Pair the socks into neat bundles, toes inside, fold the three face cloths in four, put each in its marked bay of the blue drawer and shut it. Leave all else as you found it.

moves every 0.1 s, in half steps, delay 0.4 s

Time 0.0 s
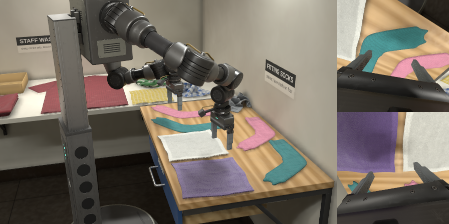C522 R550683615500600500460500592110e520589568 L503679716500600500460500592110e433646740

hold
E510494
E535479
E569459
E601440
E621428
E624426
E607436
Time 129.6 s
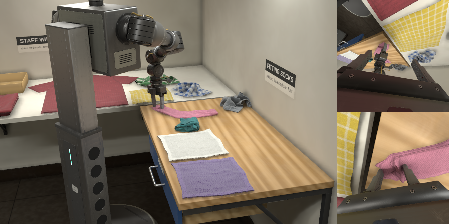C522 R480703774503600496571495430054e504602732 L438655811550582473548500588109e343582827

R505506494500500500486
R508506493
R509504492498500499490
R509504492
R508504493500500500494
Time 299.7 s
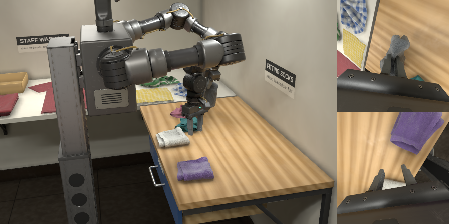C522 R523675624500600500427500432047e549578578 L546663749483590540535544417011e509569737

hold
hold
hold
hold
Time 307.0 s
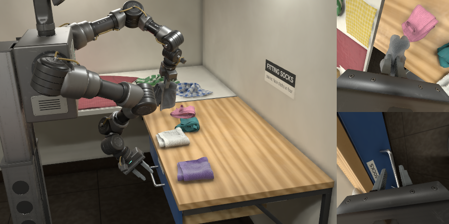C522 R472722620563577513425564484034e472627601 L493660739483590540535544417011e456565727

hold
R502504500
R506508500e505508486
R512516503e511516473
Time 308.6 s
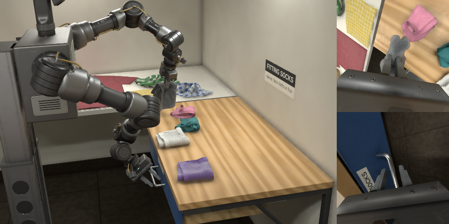C522 R480732622563577513425564484034e477635587 L493660739483590540535544417011e456565727

R500500500500500500466
hold
hold
hold
R498500500
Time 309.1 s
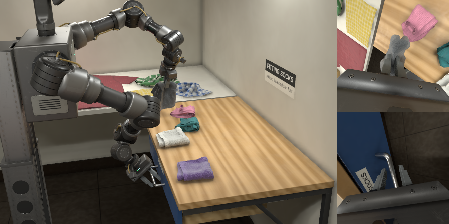C522 R480732622563577513425564484023e477635587 L493660739483590540535544417011e456565727

hold
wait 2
R494500500
R490500497e499514486
R480500495500500502500e497520480
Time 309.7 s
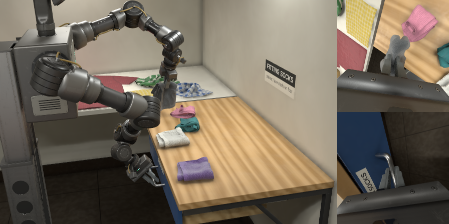C522 R480732622563577513425564484012e477635587 L493660739483590540535544417011e456565727

R468500494500500504500e493528478
R456500492500500506500e487536473
R449500489500500506500e482546467
R443500489500500506500e470558456
R434502490500498508500e452586423
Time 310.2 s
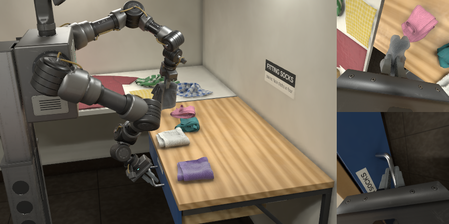C522 R478732621563577513425564484012e476638584 L493661739483590540535544417011e456565727

R434502490500498508500e430610384
R437500489500500508500e420602388
R439500489500500508500e422576420
R441500489500500508500e433554444
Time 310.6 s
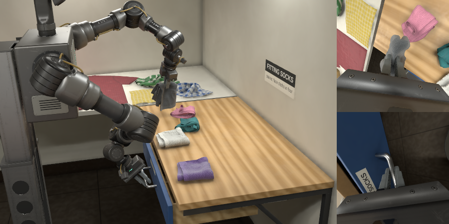C522 R469732619560579512423561484012e470651574 L493660739483590540535544417011e456565727

R439500489500500508500e436544453
R437500487500500508500e444534459
R435500486499500510500e450528465
R437500487499500510500e456522468
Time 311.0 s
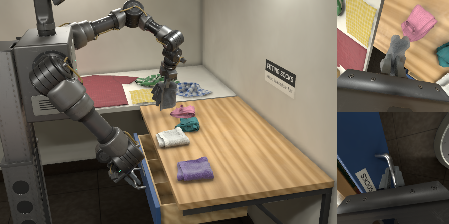C522 R458732617557582511420558483012e455667556 L493661739483590540535544417011e456565727

R437500489499500510500e462518470
R437500489500500508500e465516474
R437500487500500508500e465516476
R437500487499500510500
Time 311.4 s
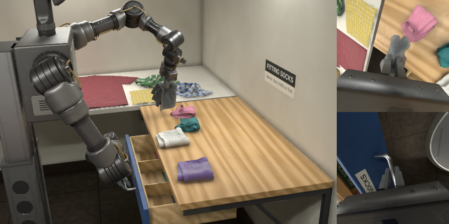C522 R447732615553584510417554483012e445673550 L493660739483590540535544417011e456565727

R439500489499500510500
R445500489500500508500
R452500491500500506500
R460500492500500506500
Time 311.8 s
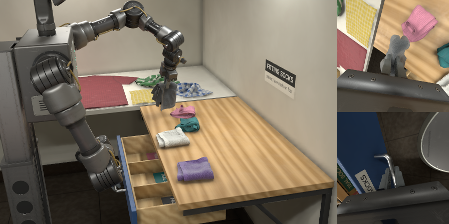C522 R436732612549587509415550482012e438676545 L493660739483590540535544417011e456565727

R468502494
R478502495502500504500
R486502497
hold
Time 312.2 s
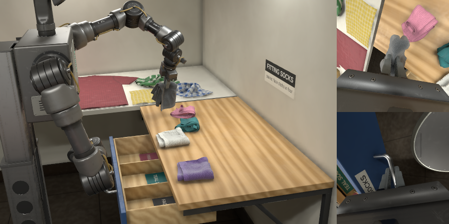C522 R428732611546588508413547482012e432678544 L493660739483590540535544417011e456565727

hold
hold
hold
hold
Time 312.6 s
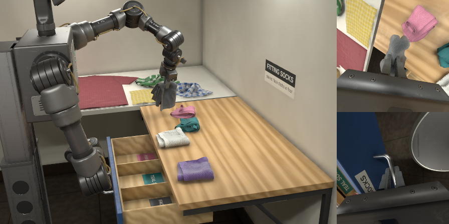C522 R426732610545589509413546482012e431678543 L493660739483590540535544417011e456565727

hold
hold
hold
hold
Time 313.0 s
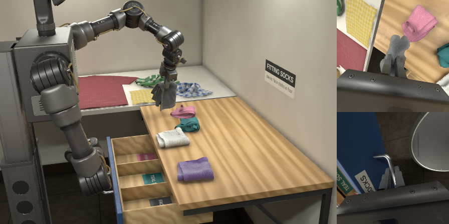C522 R426732610545589509413546482012e431678543 L493660739483590540535544417011e456565727

hold
hold
hold
hold
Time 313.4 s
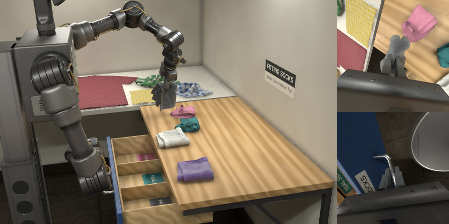C522 R426732610545589509413546482012e431678543 L493660739483590540535544417011e456565727

hold
hold
R494500500500500502524
R496498500
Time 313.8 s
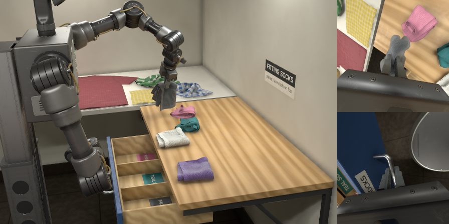C522 R426732610545589509413546482012e431678543 L493660739483590540535544417011e456565727

hold
hold
hold
hold
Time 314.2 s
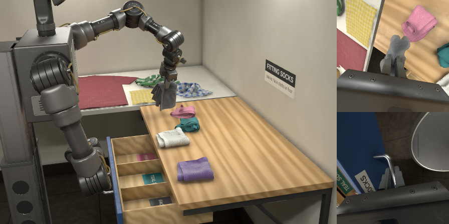C522 R426732611545589509413545482022e431678543 L493660739483590540535544417011e456565727

hold
hold
R494488498 L494500494
R486472497 L491500485
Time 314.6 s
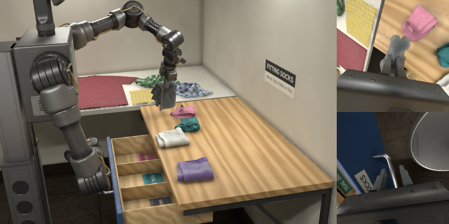C522 R426732610544589509413545482036e430678543 L493660739483590540535544417011e456565727

R476448493504496504500 L481498473
R477432483506492506500 L472498462e498488498
R494436458508490508500 L468498456500498500500e498482494
R516450433509486513503 L468498454e503482488
R530466418511484513500 L470500454e500484492
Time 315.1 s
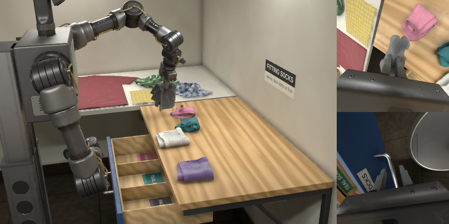C522 R424728610544589509413545482036e424680539 L491660737483590540535544417011e456564727

R535472412511484513500 L468500454e503488490
R535476412509486511500 L468500456e505484484
R533476416507488510500 L468500460500498500500e507478476
R525480435506488508500 L476500467
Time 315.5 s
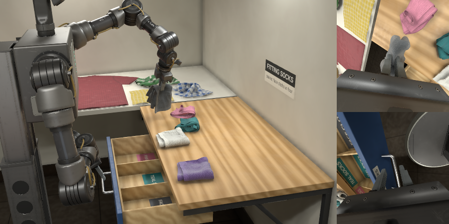C522 R424716600536592517411539477039e420677519 L485660729483590540535544417011e456561726

R518482457504490506500 L483500477
R515484473502490504503 L489500483
R515484475500490504500e573432450 L489500485
R515484473500490504500e602424463 L487500485
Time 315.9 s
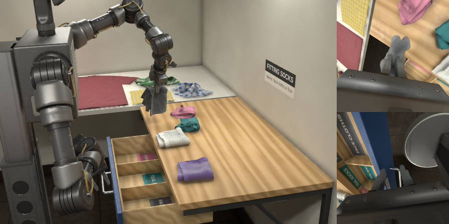C522 R430712583526593526411534470039e424664495 L479660720483590540536544418011e457558722

R517486475502492502500e621424488 L489500483
R519488477500494502500e631428513 L491500485
R515490481500494502500e630428537 L493500488
R515492477496492502500e624426545 L490500491
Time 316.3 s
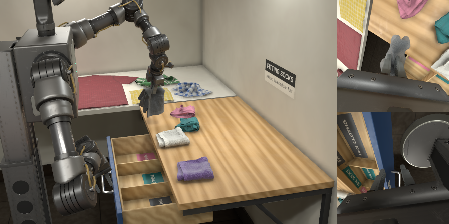C522 R433708576521594529412531463042e438651485 L476660716483590540536544418011e457557721

R515492479498492502500e610426548 L491500489
R515492477498492502500e592428547 L491500487500498500500
R515492477498492502500e570432536 L491498487
R519488475496490502500e559424525 L489498483
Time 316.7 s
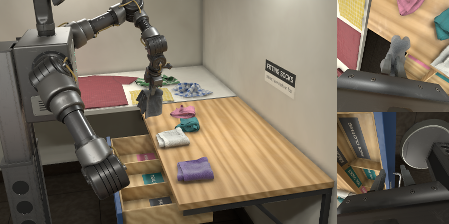C522 R437706573519594530414530460042e463636489 L474660714483590540536544418011e458557721

R534480468496486504500e553402515 L483500477
R550472459494480504503e544386500 L478500469
R562468457492476506500e532382492 L472500462
R572462460492472506500e511388483 L470500456
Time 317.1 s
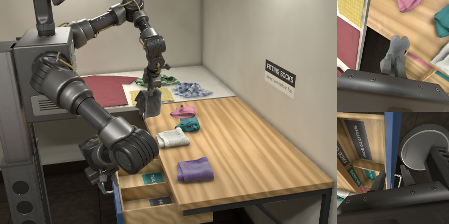C522 R440704568516594530416529454042e477622496 L472660711482590540537544418011e458557720

R575456478490468505500e510406495 L468500456500498500500
R572450498490464503500e514424507 L468500456e514490467
R569448518490464501500e519444523 L468500456e515482453
R568448532492464500500e519462527 L468500456e513480453
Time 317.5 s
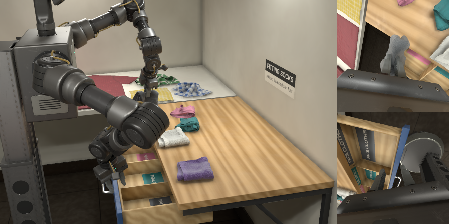C522 R451698561510595528423525442045e483600493 L468660705483590540537544418011e460557716

R566452540492466500500e524472537 L468500456500498502500e512494463
R566450548492466500500e531462554 L468498456
R563452557492468498500e536454570 L468500456
R559454565494470498500e534452574 L468500458
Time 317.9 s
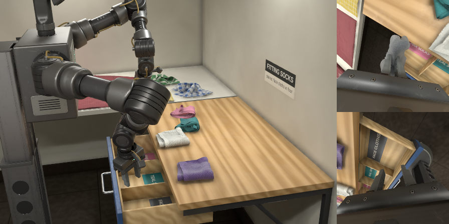C522 R465688561502597524439520423045e485588495 L461660696482590540537544418011e463554708

R543466554496478498500e525462563 L474502467500498500500
R528474540498484500500 L483498477
R511490519 L491500487
R506496506
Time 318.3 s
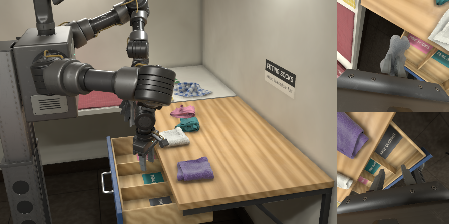C522 R479679571498598519459516410045e492580507 L455660687482590540538544418011e466555701

hold
R500500500 L500498500
hold
hold
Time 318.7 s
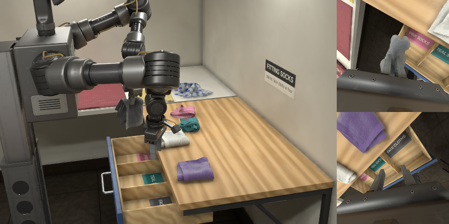C522 R484674578496598517468515407045e494576514 L452660683481590540538544419011e467555698

L500500500
hold
B500500497
B501500486
B503500471
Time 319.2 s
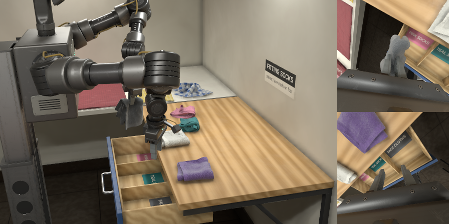C522 R484674578496598517467515407045e494576513 L452660683481590540538544419011e467555698

R500500496 B504500455
L502500494 B505500443
B506500434
R498500498 L500498496500502500500 B507500428
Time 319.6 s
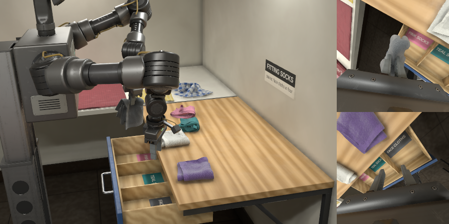C522 R483674576496598517465515407045e491576509 L454660681482590540536544418011e471555695

B508500424
B507500424
B507500430
B506500437
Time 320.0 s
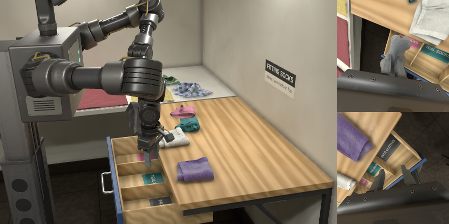C522 R479674558499598517450515415045e473576490 L468660666489590543522544413011e487555676

R498498501 B505500447
B504500460
L500500504 B503500476
R502500504 B501500490
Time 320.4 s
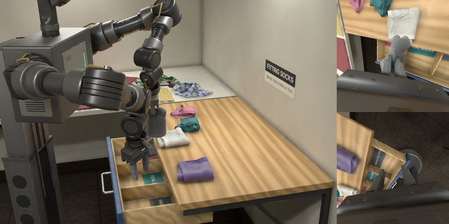C522 R469674537503598517433515427045e450576473 L481660646499590544503544410010e502555652

R503500505 L501500506
hold
L498500501
L499500498
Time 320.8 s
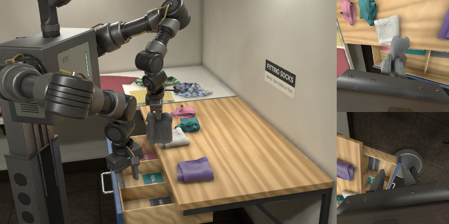C522 R462674528505598517426515435045e439576467 L486660635503590544493544410010e507555641

R501500497
hold
hold
hold
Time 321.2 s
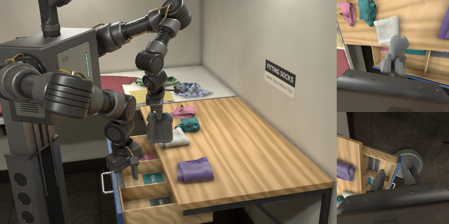C522 R463674529505598517426515435045e440576467 L486660635503590544493544410010e507555642

hold
hold
hold
hold
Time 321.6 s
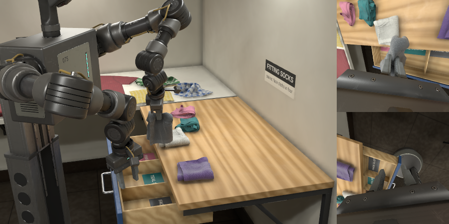C522 R463674529505598517426515434045e440576467 L486660635503590544493544410010e507555642

hold
hold
L492502497500498500500
L486504494499496498500
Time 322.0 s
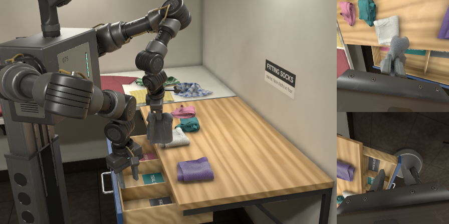C522 R463674529505598517426515434045e440576467 L486660635503590544493544410010e507555642

L471508486501492497500
L459514480500488496500
L453520476500484496500
L456522475500482496500
L458526474500482496500
L460528473500482496500
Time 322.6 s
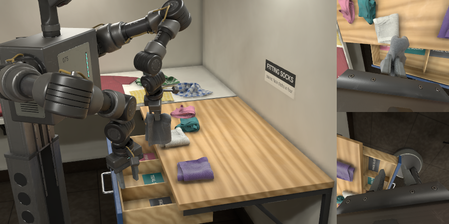C522 R463674529505598517426515435045e440576467 L482662634503590544498544410010e506557637

L464532473499482494500
L466534472499482494500
L472536474500486496500
L473540473
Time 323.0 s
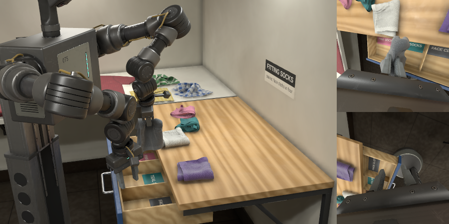C522 R463674529505598517426515435045e440576467 L473666628501590544510544411010e505564628

L479542475499496498500
L482544473e484542463
L487544473e487538469
L489546474e485538469
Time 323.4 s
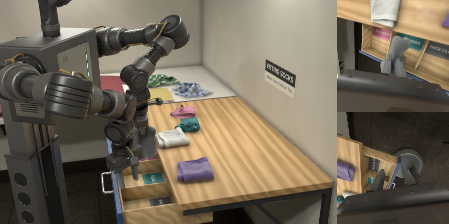C522 R463674529505598517426515435045e440576467 L467673623499590544521544413011e503572620

L496546473e489540477
L499546471e489540478
Re501502502 L504546471e488540479
L506544471e488538479
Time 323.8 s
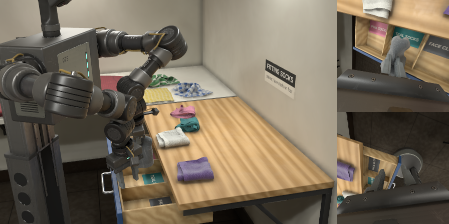C522 R463674529505598517426515435045e440576467 L463683617499590544522543413011e500581613

L506544468e489544487
L506544468e493556495
L509540464
L508538462497500499500
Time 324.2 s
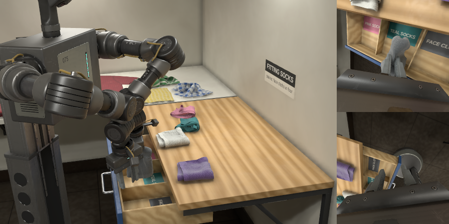C522 R463674529505598517426515434045e440576467 L463692612499590544522543413011e498588609

L508534458495500498500
L509532455493500499500
L510528453493500499500
L509528451492502497500e482526486
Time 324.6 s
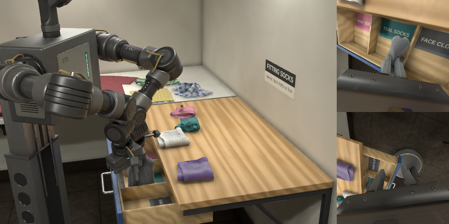C522 R463674529505598517426515435045e440576467 L465701605499590544522543413011e495598606

L509528451492502497500e485534492
L510528453490500498500e487532491
L510530453489500496500e487524491
L510530453487500495500e489526496
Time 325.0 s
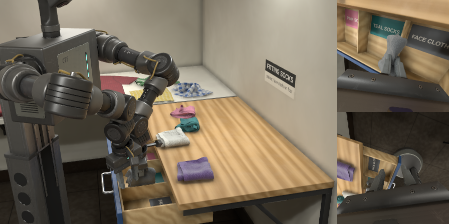C522 R463674529505598517426515435045e440576467 L467707595499591541522540411011e492602603

L508534454485502496500e491538504
L508536454483502497500e494542510
L509538455483502497500e493544512
L510538457482500495500e494544514
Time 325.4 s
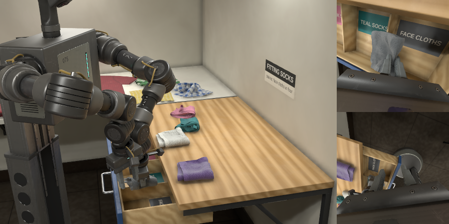C522 R463674529505598517426515435045e440576467 L469713586501594535522534408010e489608601

L509538460480502496500e495546516
L508538462480502496500e496544520
L506530471485502496500e495536518
L505520482489500496500e497526513
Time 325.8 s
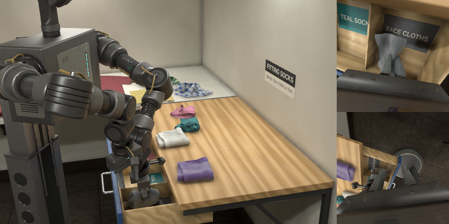C522 R463674529505598517426515435045e440576467 L470721576503597524521523405010e487617603

L503510492
hold
L497500499
hold
